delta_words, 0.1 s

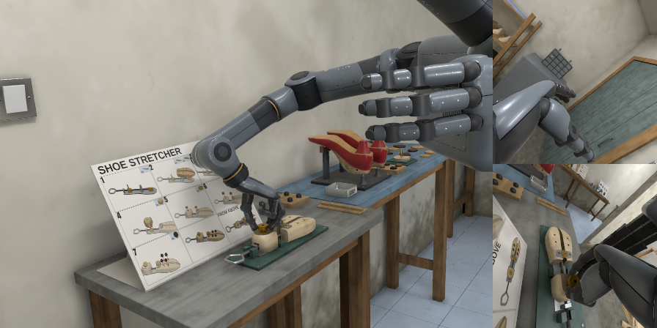R 13 391 1069, 0 100 0, 97 0 25, 22, tips 17 28 123, 25 66 125, 6 68 124, -14 43 57. L 143 36 475, -89 5 45, 45 -1 89, 96, tips 17 13 122, 29 -106 123, 6 -107 125, -18 -107 121. Base. Camera 465, -1 22 98, 100 6 0

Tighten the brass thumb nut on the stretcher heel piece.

R near 2 tipaway 1 ccw 28 open 3t500498500i500502500m500501500r500500499 L near 1m500500500
